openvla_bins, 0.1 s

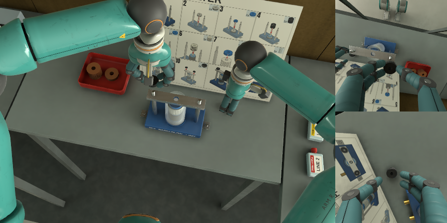R 189 -30 945, 0 41 91, -47 81 -36, 37, tips 0 -28 146, 12 27 146, -12 27 147. L -39 -80 778, -1 41 91, -100 -6 2, 22, tips 0 19 145, 12 -20 146, -12 -19 146. Base. Camera 905, 0 -41 -91

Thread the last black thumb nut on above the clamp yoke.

128 129 130 128 128 128 76 128 128 128 128 128 128 128 128 128 128 129 131 128 128 128 15 128 128 128 128 128 128 128 128 128 128 128 128
